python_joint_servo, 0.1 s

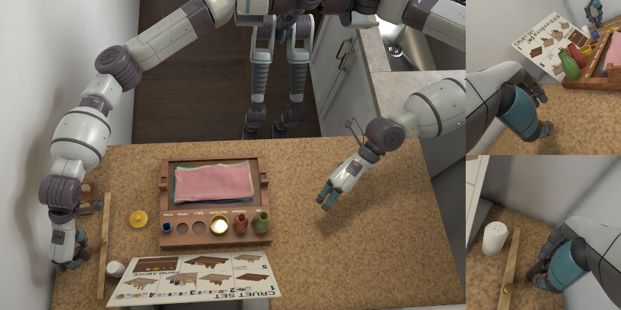R joints 89 60 -46 60 63 -61 10, 862 -719 67, 2 1 -100, 96 -29 1, 30, tips 22 32 154, 30 82 155, 6 82 155. L joints 133 50 -113 121 48 -33 57, 710 41 132, 23 -19 -95, -72 62 -30, 40, tips 21 -28 153, 30 -88 155, 6 -88 154. Torso joints 437. Base. Camera 1051 -296 1214, -41 4 -91, 2 100 3
right.servo_j([1.545, 1.055, -0.801, 1.039, 1.105, -1.064, 0.174])
right.gripper.move(0.030)
right.move_thumb(0.022, 0.032, 0.154)
right.move_index(0.030, 0.082, 0.155)
right.move_middle(0.006, 0.082, 0.155)
left.servo_j([2.325, 0.870, -1.972, 2.107, 0.845, -0.574, 0.990])
left.gripper.move(0.040)
left.move_thumb(0.021, -0.028, 0.153)
left.move_index(0.030, -0.088, 0.155)
left.move_middle(0.006, -0.088, 0.154)
torso.move(0.437)
base.move(0.000, 0.000, 0.000)

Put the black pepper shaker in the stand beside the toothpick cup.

right.gripper.move(0.014)
right.move_thumb(0.023, 0.045, 0.150)
right.move_index(0.030, 0.075, 0.152)
right.move_middle(0.006, 0.080, 0.153)
left.move_index(0.030, -0.087, 0.155)
